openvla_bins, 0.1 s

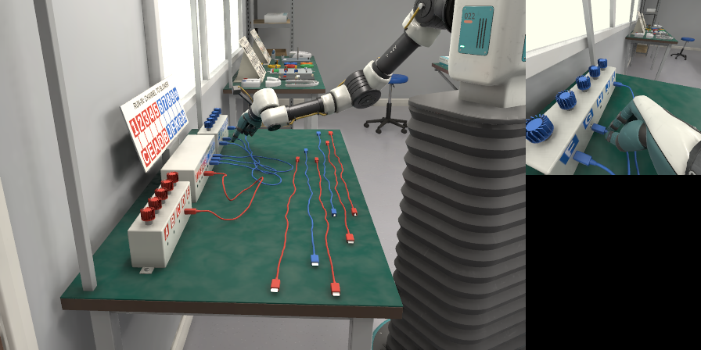R -102 -133 1684, -55 77 33, 6 -35 93, 0, tips 15 41 125, 17 51 126, 7 45 63, -10 41 57, -22 41 51. Base. Camera 507, -1 -94 -35

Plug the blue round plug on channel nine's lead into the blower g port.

127 128 128 128 128 128 0 129 131 126 129 126 126 128 128 128 128 129 128 128 128 128 128 128 128
